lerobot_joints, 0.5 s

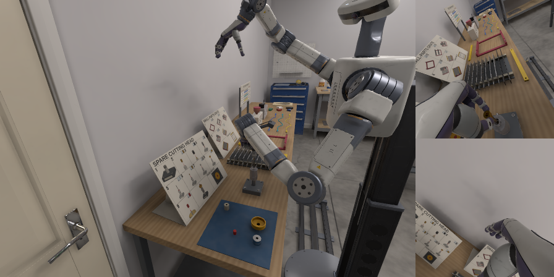R joints 122 12 -77 74 -98 100 -119, 564 3 648, 0 0 -100, 100 0 0, 96, tips 15 -12 123, 21 106 124, 4 106 125, -13 107 122, -28 104 102. L joints 26 27 -30 112 67 -89 -24, 428 76 194, -17 -4 -98, -26 96 0, 4, tips 15 -33 124, 16 -59 125, 7 -45 63, -10 -42 56, -22 -42 51. Torso joints 900. Camera 293 946 630, 37 -85 -37, -93 -37 -5
{"right_j1.pos": 121.5, "right_j2.pos": 12.1, "right_j3.pos": -76.9, "right_j4.pos": 74.2, "right_j5.pos": -98.5, "right_j6.pos": 100.0, "right_j7.pos": -119.3, "right_grip.pos": 100, "right_thumb_x.pos": 14.9, "right_thumb_y.pos": -12.0, "right_thumb_z.pos": 123.1, "right_index_x.pos": 21.1, "right_index_y.pos": 105.6, "right_index_z.pos": 124.2, "right_middle_x.pos": 3.9, "right_middle_y.pos": 106.3, "right_middle_z.pos": 125.3, "right_ring_x.pos": -12.6, "right_ring_y.pos": 106.7, "right_ring_z.pos": 121.6, "right_little_x.pos": -28.1, "right_little_y.pos": 104.4, "right_little_z.pos": 102.2, "left_j1.pos": 26.1, "left_j2.pos": 27.1, "left_j3.pos": -30.1, "left_j4.pos": 111.9, "left_j5.pos": 67.1, "left_j6.pos": -89.4, "left_j7.pos": -23.6, "left_grip.pos": 4, "left_thumb_x.pos": 15.0, "left_thumb_y.pos": -33.2, "left_thumb_z.pos": 124.1, "left_index_x.pos": 15.7, "left_index_y.pos": -59.0, "left_index_z.pos": 125.4, "left_middle_x.pos": 6.7, "left_middle_y.pos": -45.1, "left_middle_z.pos": 62.8, "left_ring_x.pos": -9.9, "left_ring_y.pos": -42.2, "left_ring_z.pos": 56.1, "left_little_x.pos": -21.8, "left_little_y.pos": -41.5, "left_little_z.pos": 51.0, "t1.pos": 900.1}

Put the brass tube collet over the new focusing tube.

{"right_j1.pos": 121.5, "right_j2.pos": 12.2, "right_j3.pos": -76.9, "right_j4.pos": 74.2, "right_j5.pos": -98.5, "right_j6.pos": 100.0, "right_j7.pos": -119.3, "right_grip.pos": 100, "right_thumb_x.pos": 14.9, "right_thumb_y.pos": -12.0, "right_thumb_z.pos": 123.1, "right_index_x.pos": 21.1, "right_index_y.pos": 105.6, "right_index_z.pos": 124.2, "right_middle_x.pos": 3.9, "right_middle_y.pos": 106.3, "right_middle_z.pos": 125.3, "right_ring_x.pos": -12.6, "right_ring_y.pos": 106.7, "right_ring_z.pos": 121.6, "right_little_x.pos": -28.1, "right_little_y.pos": 104.3, "right_little_z.pos": 102.2, "left_j1.pos": 25.0, "left_j2.pos": 27.2, "left_j3.pos": -30.6, "left_j4.pos": 110.8, "left_j5.pos": 66.3, "left_j6.pos": -87.9, "left_j7.pos": -25.2, "left_grip.pos": 0, "left_thumb_x.pos": 16.0, "left_thumb_y.pos": -42.2, "left_thumb_z.pos": 121.4, "left_index_x.pos": 16.7, "left_index_y.pos": -49.8, "left_index_z.pos": 122.5, "left_middle_x.pos": 6.7, "left_middle_y.pos": -45.1, "left_middle_z.pos": 62.7, "left_ring_x.pos": -10.0, "left_ring_y.pos": -42.0, "left_ring_z.pos": 56.4, "left_little_x.pos": -21.4, "left_little_y.pos": -41.5, "left_little_z.pos": 51.0, "t1.pos": 900.1}
